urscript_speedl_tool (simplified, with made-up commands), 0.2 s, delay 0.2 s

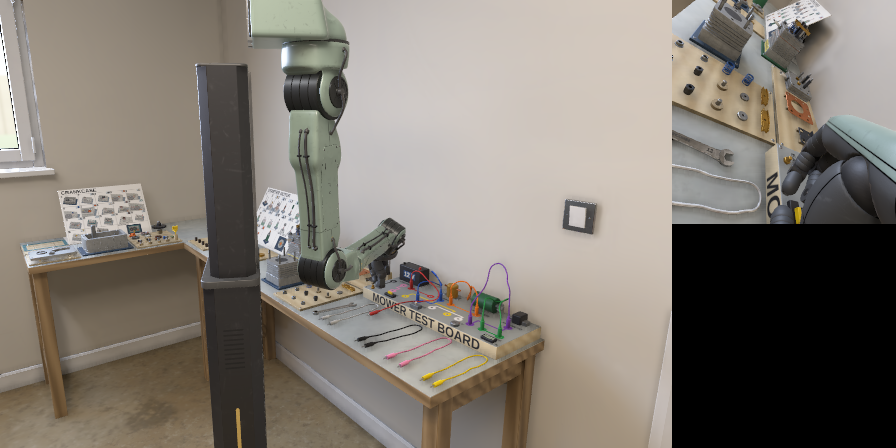R 141 579 1531, 8 99 10, -20 -8 98, 5, tips 23 39 129, 24 73 131, 8 53 90, -13 48 80. Base. Camera 671, 0 23 97, 100 0 0

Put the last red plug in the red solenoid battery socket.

speedl(in_tool([-0.013, -0.035, 0.092, -0.13, 0.23, 0.05]), a=5)
rq_move(244)
set_thumb([0.000, 0.000, 0.000])
set_index([0.000, 0.000, 0.000])
set_middle([0.000, 0.000, 0.000])
set_ring([0.000, 0.000, 0.000])
set_base([0.000, 0.000, 0.00])
